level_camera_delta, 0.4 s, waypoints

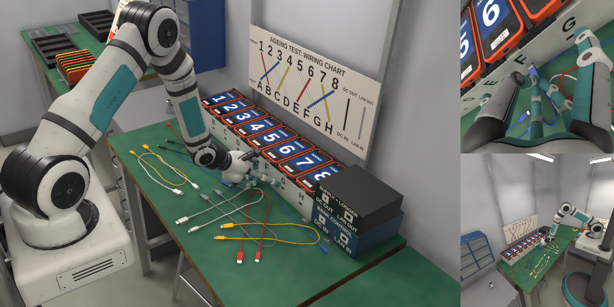R 71 817 1059, 63 67 39, -57 74 -36, 0, tips 0 -6 144, 89 -29 145, 7 6 145, -7 5 145, -100 -32 140. Base. Camera 861, -1 57 82, 100 1 0

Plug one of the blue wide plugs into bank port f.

R503504503500500500499t500503499m495499498r504499498l500500500 B500500500
